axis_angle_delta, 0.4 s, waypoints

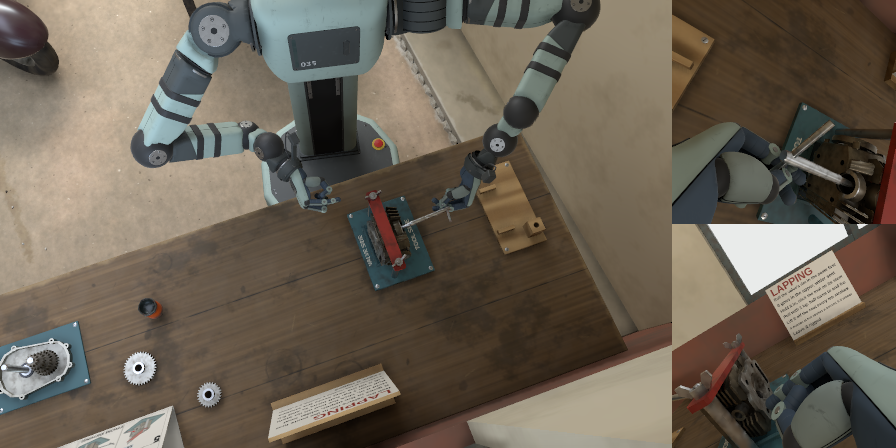R 378 -14 101, 28 94 -17, 96 -29 -1, 0, tips 17 37 67, 15 40 104, 5 37 62, -8 34 55. L 433 204 122, 19 -94 -29, -41 -34 85, 0, tips 12 -49 99, 19 -37 103, 4 -28 97, -9 -36 47. Base. Camera 834 -45 1335, -31 2 -95, 13 99 -2

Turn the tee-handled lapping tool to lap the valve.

right position: 0.0 0.0 0.0; thumb: 0.0 0.0 0.0; index: 0.0 -0.1 0.0; middle: 0.0 0.0 0.0; ring: 0.0 0.0 0.0
left position: 0.3 0.3 1.1; rotation: -0.18 0.94 0.29 56.4; thumb: 0.5 -2.1 -1.6; index: -0.5 1.7 -1.0; middle: -0.1 0.6 -0.5; ring: 0.0 0.0 0.0
